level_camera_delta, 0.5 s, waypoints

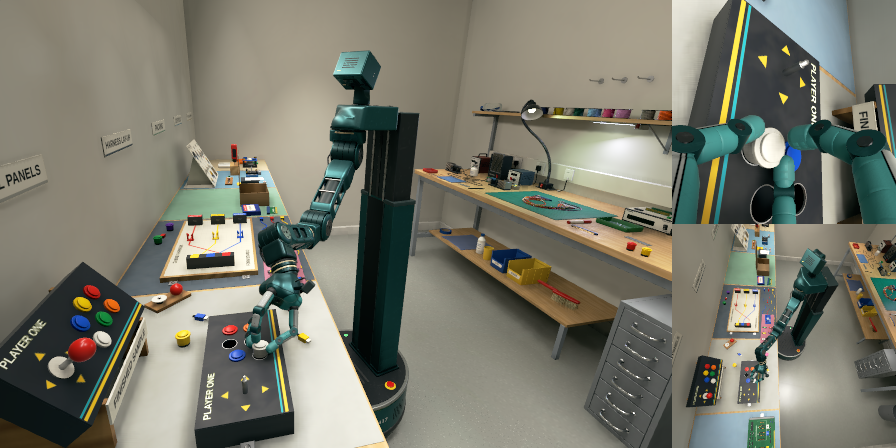R -140 466 598, -30 53 -79, -92 -39 9, 26, tips 0 -27 152, 11 6 147, -21 12 152. Base. Camera 553, 1 33 94, 100 -4 0

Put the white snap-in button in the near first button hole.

R500508499500500500503t500498500i501501500m499501500 B500500500
